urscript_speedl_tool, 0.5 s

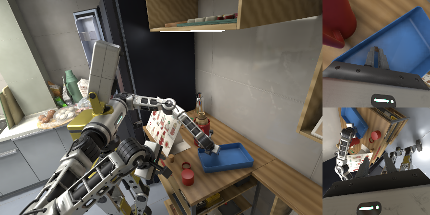R -59 463 442, 27 81 52, -37 59 -72, 42. L 253 770 806, 40 81 44, 74 0 -67, 12. Base. Camera 1630, -5 46 89, 99 12 0

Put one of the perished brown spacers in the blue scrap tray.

speedl(in_tool([0.000, 0.000, 0.000, 0.00, 0.00, 0.00]), a=5) # right
rq_move(159) # right
speedl(in_tool([-0.001, 0.000, 0.001, 0.00, 0.00, 0.00]), a=5) # left
rq_move(191) # left
set_base([0.000, 0.000, 0.000])
